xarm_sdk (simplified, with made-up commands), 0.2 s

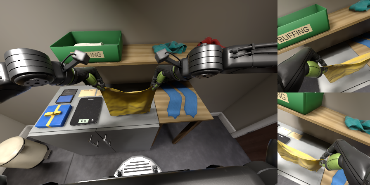R 397 -96 1085, 0 36 -93, 100 1 1, 0, tips 13 39 125, 17 50 125, 6 45 63, -10 43 56, -22 42 51. L 402 128 1090, 2 -36 -93, -100 -1 -2, 0, tips 14 -43 124, 16 -53 126, 6 -45 63, -10 -43 56, -22 -42 51. Base. Camera 101 -6 1380, 67 -5 -74, -8 -100 0
right.set_servo_cartesian([397.4, -95.7, 1085.2, 179.4, -21.1, 91.0])
right.set_gripper_position(0)
right.move_thumb(12.5, 38.6, 125.2)
right.move_index(16.9, 50.4, 125.3)
right.move_middle(6.2, 44.9, 62.7)
right.move_ring(-10.0, 43.4, 55.8)
right.move_little(-21.9, 41.8, 51.1)
left.set_servo_cartesian([401.6, 128.2, 1089.9, -178.5, -20.9, -90.2])
left.set_gripper_position(0)
left.move_thumb(14.0, -42.7, 124.1)
left.move_index(16.4, -52.8, 125.9)
left.move_middle(6.5, -44.9, 62.7)
left.move_ring(-9.7, -43.0, 55.8)
left.move_little(-21.9, -42.0, 50.7)
base.move(0.0, 0.0, 0.0)

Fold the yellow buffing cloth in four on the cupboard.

right.set_servo_cartesian([385.8, -96.9, 1079.2, 181.8, -19.8, 90.1])
right.move_thumb(16.2, 54.0, 120.4)
right.move_index(19.1, 37.5, 120.7)
right.move_middle(6.2, 44.6, 63.3)
right.move_ring(-10.2, 43.6, 55.6)
right.move_little(-21.3, 41.0, 51.4)
left.set_servo_cartesian([390.1, 129.7, 1082.7, -181.2, -19.7, -89.3])
left.move_thumb(15.9, -54.6, 119.9)
left.move_index(18.7, -37.7, 120.0)
left.move_middle(6.5, -44.7, 63.0)
left.move_ring(-9.8, -43.2, 55.7)
left.move_little(-21.4, -41.7, 50.9)
base.move(0.0, 0.1, 0.0)
